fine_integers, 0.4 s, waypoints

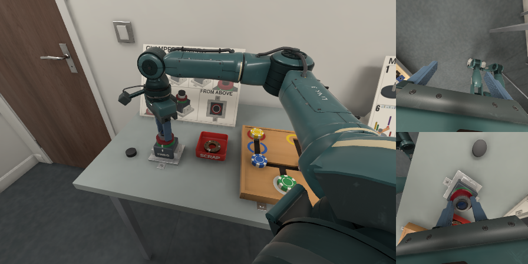R 495 -226 942, 0 0 -100, 100 -7 0, 39. L 355 374 1073, 0 0 -100, 0 -100 0, 110. Base. Head -37 38. Camera 98 -52 1276, 62 -48 -62, -61 -79 0
49511,-22638,94244,-22928,-21448,40,3888,35542,37401,107253,31414,24,12,11000,0,0,0,-6536,6656

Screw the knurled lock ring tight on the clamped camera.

49526,-22639,94136,-29957,-9429,82,2688,35560,37399,107249,31416,32,12,11000,5,0,1,-6513,6658
